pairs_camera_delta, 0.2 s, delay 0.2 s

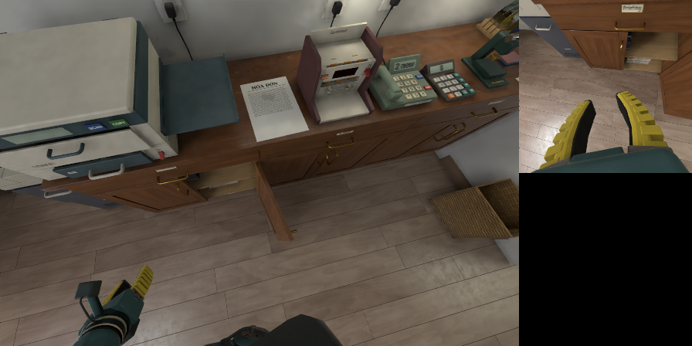R -311 266 434, -31 -9 95, 81 -54 21, 39. Base. Camera 1328, 0 -36 -93

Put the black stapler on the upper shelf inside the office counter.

position x=+0 y=-9 z=-23 rotation rx=+0.0 ry=+0.1 rz=+0.0 grip=-1 | base forward=+0 left=+0 turn_left=+0.0
